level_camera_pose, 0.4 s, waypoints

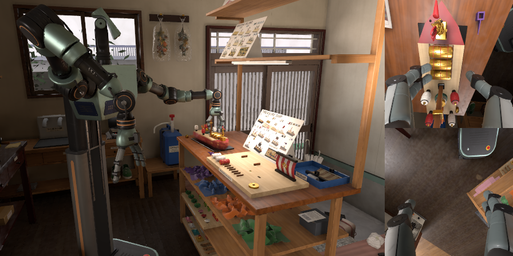R -218 350 852, 0 100 0, 36 0 93, 126, tips 0 -75 146, 12 74 147, -12 74 147. L 152 443 1836, -5 100 3, -90 -3 -43, 65, tips 0 42 146, 12 -41 147, -12 -41 147. Base. Camera 593, 0 24 97, 100 1 0
R446588463500600500536500593126t500500500i500500500m500500500 L538611709495600503410497457065t500500500i500500500m500500500 B500500500

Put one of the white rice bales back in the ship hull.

R445588463500600500536500593126 L519615674484598508409489461066t500499500i500501500
